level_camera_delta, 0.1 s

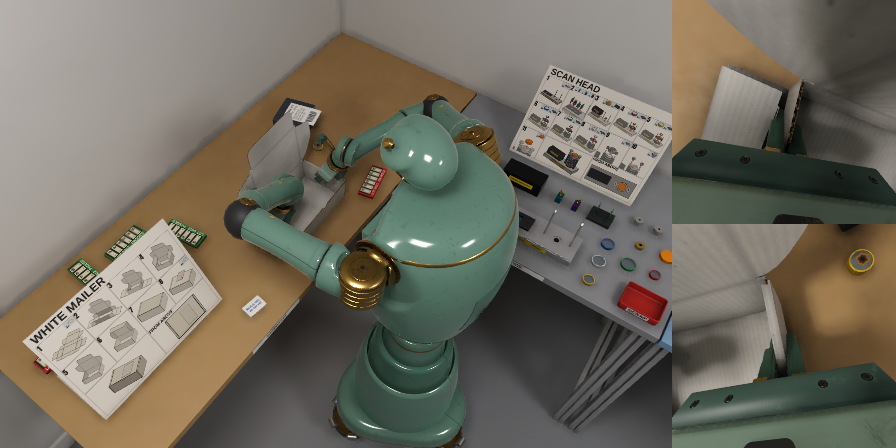R -47 1404 1218, -42 86 28, 55 0 84, 9. L -188 1424 1042, -27 96 11, 41 1 91, 2. Base. Camera 2301, 0 81 59, 100 0 0

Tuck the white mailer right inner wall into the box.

R500506499500500500499 L500506499500500500498 B500500500
